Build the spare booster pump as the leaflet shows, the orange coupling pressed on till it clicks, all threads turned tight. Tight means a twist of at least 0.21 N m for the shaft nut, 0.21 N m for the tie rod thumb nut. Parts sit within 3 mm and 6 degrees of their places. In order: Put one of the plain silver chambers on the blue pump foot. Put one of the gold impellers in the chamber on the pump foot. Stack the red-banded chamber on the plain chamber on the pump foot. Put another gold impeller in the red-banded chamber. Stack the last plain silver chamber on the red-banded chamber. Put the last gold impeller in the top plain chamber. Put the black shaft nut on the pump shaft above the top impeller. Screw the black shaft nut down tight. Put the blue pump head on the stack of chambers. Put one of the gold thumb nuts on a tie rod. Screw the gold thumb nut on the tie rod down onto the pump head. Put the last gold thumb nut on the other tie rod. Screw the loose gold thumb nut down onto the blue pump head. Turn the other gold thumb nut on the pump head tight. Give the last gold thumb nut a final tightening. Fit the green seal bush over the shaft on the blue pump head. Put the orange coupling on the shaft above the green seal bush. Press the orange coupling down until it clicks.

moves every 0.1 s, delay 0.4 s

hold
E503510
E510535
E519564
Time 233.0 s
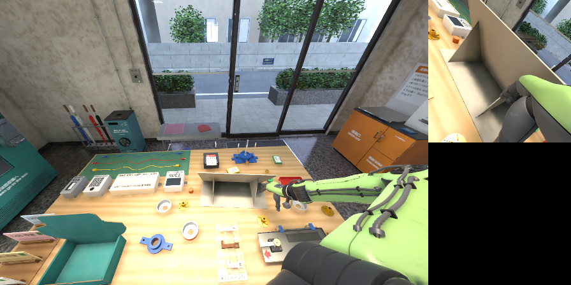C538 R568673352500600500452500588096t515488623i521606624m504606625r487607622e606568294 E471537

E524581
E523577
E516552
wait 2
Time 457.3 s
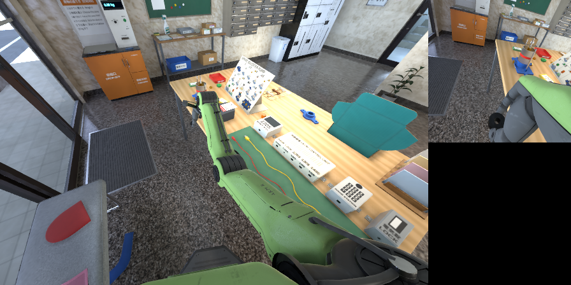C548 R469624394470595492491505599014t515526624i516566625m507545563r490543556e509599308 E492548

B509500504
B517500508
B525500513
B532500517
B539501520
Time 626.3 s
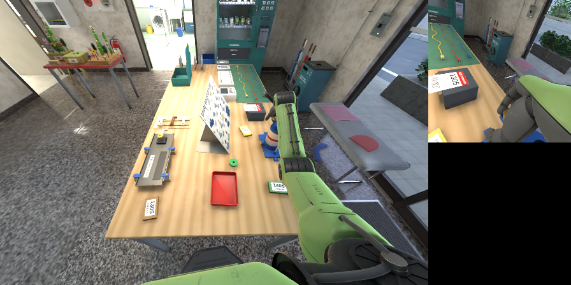C549 R575625405480595524577500564018t520525624i517573626m506544575r490540566e563603306 E492548

R517499518500500500500i499496500
R491501515500496500500i499500500
R485500515500494500500t504502500i500502500
R485501515501494500500t511501501
R471502503501495500500t517503502
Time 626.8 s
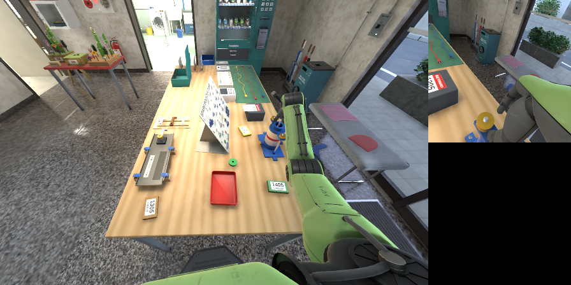C548 R588625406483595525583500556019t514522624i515569625m506543574r490540566e567598309 E492548

R460503488501496500500t523507502
R482503483500501500500
R508500484500505500500t500501500
R516498483500506500500t496499500
R518501481499507500500t495499500i498498499
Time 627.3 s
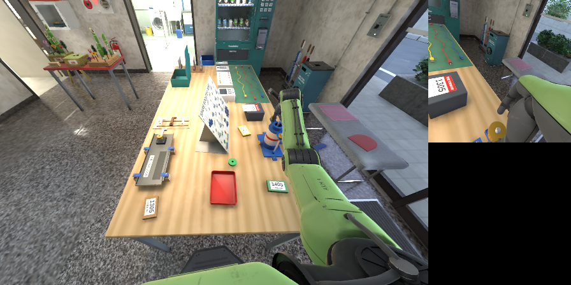C548 R576624409480595523576500565021t514521625i515570626m506544574r490540566e561601309 E492548

R529501493499507500500i498489499
R535499512500505500500i499487498
R516499518500500500500i500496500
R491502515500496500500i499500500
R484501515500494500500i500501500
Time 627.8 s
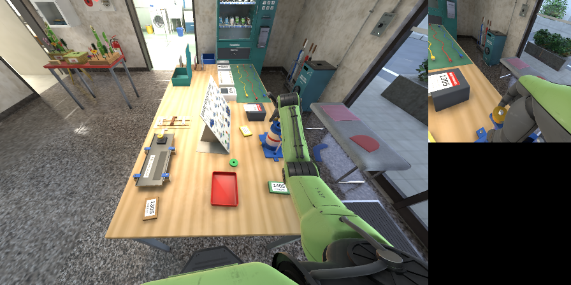C549 R580625401482595525581500558021t516523625i515576626m506543574r490540566e566603304 E492548

R485502515500494500500t511502501i500501500
R470503503501494500500t518502501
R459503488502496500500t523506502
R481503483501501500500t515507500
R508499484500505500500t500502500
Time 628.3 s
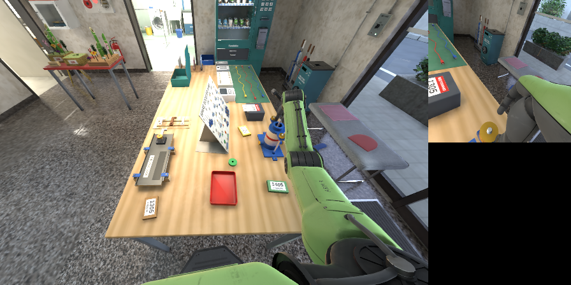C548 R584624410481595523579501562021t499521623i515570625m506543574r490540566e563594313 E492548

R516498483500507500500t495500500
R517502481499507500500
R528501494499507500500t497499500i497490498
R534500512i499488498
R516499518500500500500i500497500
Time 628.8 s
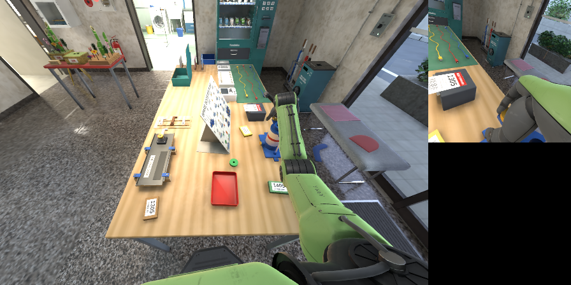C549 R576625404481595525578499562020t519524624i517575626m506543574r490540566e564604305 E492548

R491501515500495500500
R484501515500494500500t504502500i500501500
R485501515500494500500t511501501
R470502503501495500500t518502502
R459503488501496500500t523505502
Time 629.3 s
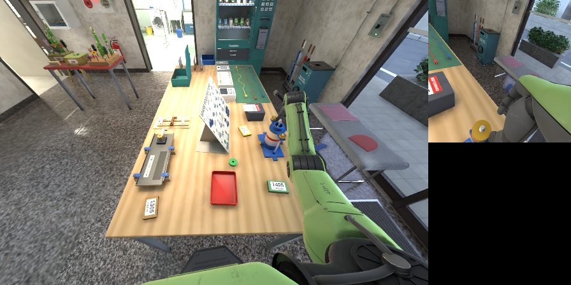C548 R587625407482595525582500558020t509522624i515570625m506543574r490540566e565597309 E492548

R480503483500500500500t516507500
R507500484501505500500t500502500
R516499483501507500500t495500500
R516501480499507500500i498499500
R517501488498505500500t497499500
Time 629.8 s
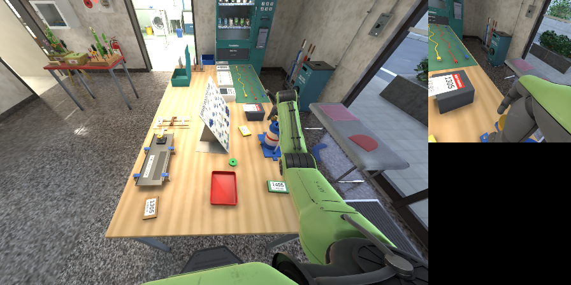C549 R574625406480595523576500565019t519523625i515570625m506543574r490540566e562602306 E492548

R515500502i499488499
R505499512500499500500
R494501514500497500500i500499500
R494501508500497500500
Ri500501500
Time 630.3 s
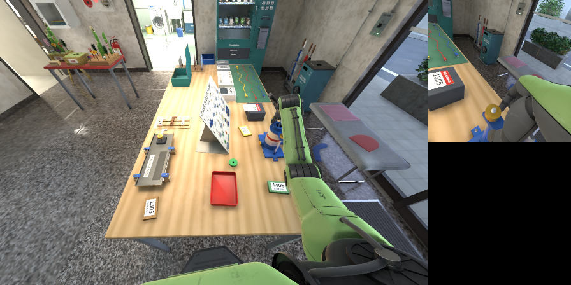C548 R581625402482595525581500558019t516523625i515572625m506543574r490540566e566603305 E492548

R500498499
hold
R499500502
R495501507500498500500
R489500511500496500500
